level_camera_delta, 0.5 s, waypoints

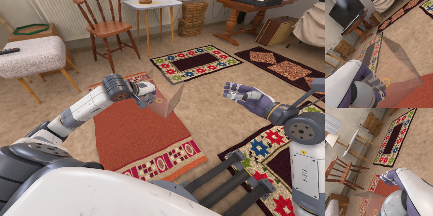R 242 296 335, -88 9 47, 47 31 83, 96, tips 15 -12 123, 21 106 124, 4 106 125, -13 107 122, -28 104 102. L -55 433 412, 10 97 20, -66 22 -72, 0, tips 15 -38 124, 21 -51 126, 3 -49 125, -12 -47 122, -27 -49 109. Head 22 50. Camera 924, 0 77 64, 100 0 0

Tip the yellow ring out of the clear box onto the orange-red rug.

R500500500500500500500 L400547543504525532500t498471486i497520491m502509495r501505498l500500500
